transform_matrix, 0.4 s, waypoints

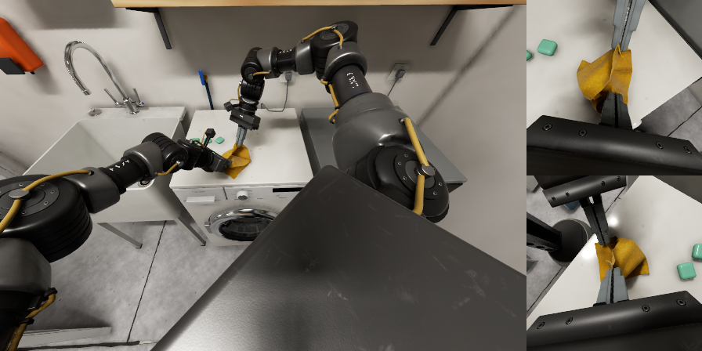R 544 -392 105, -4 47 -88, 100 9 0, 2. L 526 -308 66, 6 -67 -74, -100 -9 0, 2. Camera 102 -56 586, 42 -45 -79, -73 -68 0
right matrix: -0.077 0.996 -0.042 0.544 0.878 0.088 0.470 -0.392 0.472 -0.001 -0.882 0.105; gripper: 0.002
left matrix: 0.062 -0.996 0.061 0.526 -0.740 -0.087 -0.667 -0.308 0.670 -0.003 -0.742 0.066; gripper: 0.002

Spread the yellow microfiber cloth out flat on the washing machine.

right matrix: -0.080 0.996 -0.037 0.544 0.881 0.088 0.465 -0.392 0.466 0.004 -0.885 0.104; gripper: 0.000
left matrix: 0.069 -0.996 0.059 0.526 -0.741 -0.091 -0.666 -0.309 0.668 0.002 -0.744 0.066; gripper: 0.000
